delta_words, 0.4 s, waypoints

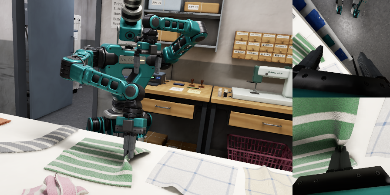R -26 383 771, 0 95 -32, 96 -8 -25, 5. L 15 144 1113, 0 100 0, 88 0 47, 94. Camera 415, 2 23 97, 100 -9 0

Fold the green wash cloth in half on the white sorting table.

R left 31 up 9 away 8 tipnear 4 tipright 16 open 1 L right 0
